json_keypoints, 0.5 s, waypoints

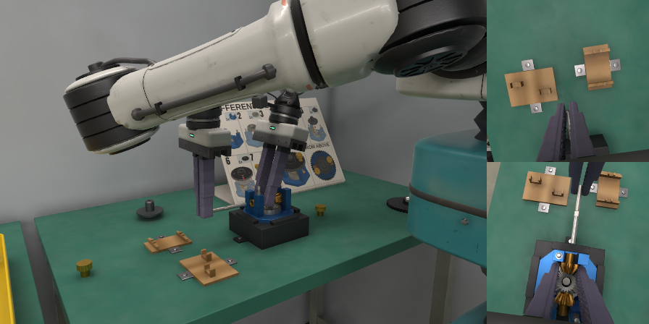R 501 71 84, -1 31 -95, 100 3 -1, 28. L 498 215 87, 0 2 -100, 100 3 0, 7. Base. Camera -154 526 351, 83 -51 -23, -53 -85 -1
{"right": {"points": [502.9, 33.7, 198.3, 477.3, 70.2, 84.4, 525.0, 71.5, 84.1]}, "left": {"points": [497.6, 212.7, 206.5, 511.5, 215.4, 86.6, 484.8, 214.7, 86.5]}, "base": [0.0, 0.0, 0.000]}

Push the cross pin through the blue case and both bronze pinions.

{"right": {"points": [502.8, 33.7, 198.7, 480.2, 70.3, 84.7, 522.0, 71.4, 84.5]}, "left": {"points": [497.3, 195.2, 203.9, 508.1, 197.8, 84.0, 487.6, 197.3, 83.9]}}
